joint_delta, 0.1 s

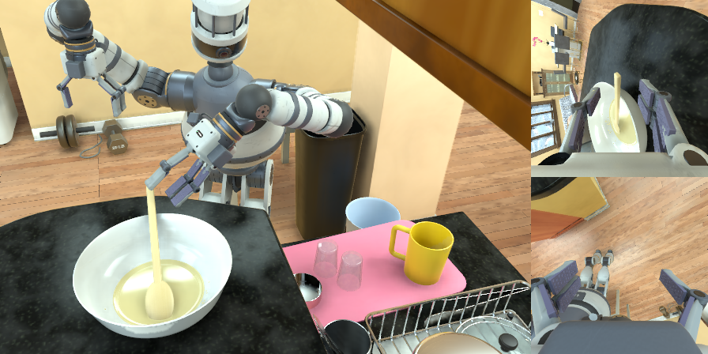R joints 170 38 64 86 -44 -109 44, 345 -221 267, 0 0 -100, 0 -100 0, 120. L joints 128 29 101 66 -71 -64 93, 591 58 261, 49 -63 -60, -55 31 -78, 62. Torso joints 406. Camera 1294 408 830, -79 -18 -58, -22 98 0

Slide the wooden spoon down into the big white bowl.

R501500501499500499500500 L527514523522498463528500
